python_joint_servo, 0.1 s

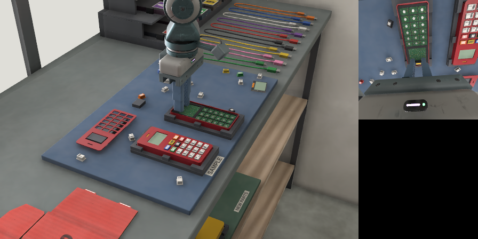R joints 9 41 23 95 -20 48 27, 604 66 43, 0 0 -100, 8 100 0, 17. Torso joints 482. Camera 302 816 556, 31 -76 -57, -92 -38 0
arm.servo_j([0.162, 0.722, 0.402, 1.655, -0.352, 0.835, 0.471])
arm.gripper.move(0.017)
torso.move(0.482)

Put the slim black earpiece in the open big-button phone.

arm.servo_j([0.161, 0.724, 0.401, 1.656, -0.353, 0.833, 0.471])
arm.gripper.move(0.032)
